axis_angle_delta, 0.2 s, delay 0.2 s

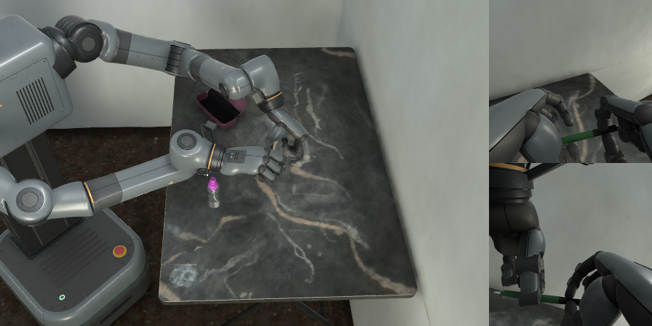R 640 333 908, 53 47 -71, 69 24 68, 0, tips 17 33 108, 24 52 109, 6 44 68, -13 41 60. L 618 376 890, 22 -55 -80, -82 -55 16, 13, tips 17 -26 108, 26 -67 109, 6 -44 75, -13 -40 67. Camera 1098 -284 1861, -43 47 -77, 73 68 1

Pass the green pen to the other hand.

right position: 0.0 0.0 0.0; gripper: 0.1; thumb: 0.1 0.3 -0.2; index: 0.0 -0.3 -0.2; middle: 0.0 0.0 0.0; ring: 0.0 0.0 0.0
left position: 0.1 -0.2 -0.2; rotation: -0.90 -0.06 -0.42 0.1; gripper: 0.8; thumb: 0.0 -0.4 0.0; index: 0.0 0.4 0.0; middle: 0.0 0.0 0.0; ring: 0.0 0.0 0.0
